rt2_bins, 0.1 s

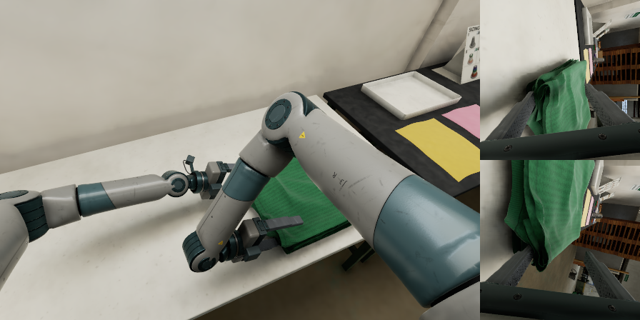R 426 -133 113, 35 -86 -37, 14 -34 93, 95. L 627 -32 91, 35 -86 -37, 14 -35 93, 95. Base. Head 0 48. Camera 135 2 738, 67 0 -75, 0 -100 0

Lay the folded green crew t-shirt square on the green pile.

0 128 128 128 128 128 128 66 128 128 131 128 128 128 66 128 128 128 128 128
